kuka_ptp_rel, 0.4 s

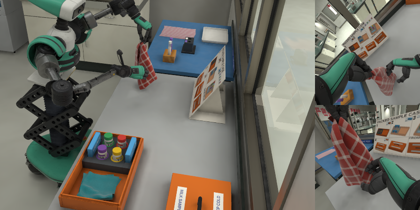R joints 81 56 -76 117 76 -27 61, 511 7 117, -13 77 -62, 96 26 12, 38, tips 15 20 124, 21 73 125, 4 74 125, -13 74 122, -28 76 109. L joints 126 35 -82 99 83 -87 56, 533 49 295, 0 0 -100, -98 18 0, 0, tips 14 -39 126, 21 -51 126, 4 -51 126, -13 -47 121, -27 -49 109. Torso joints 179. Base. Camera 852 -1653 1014, -11 83 -55, 99 16 4

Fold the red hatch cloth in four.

; hold
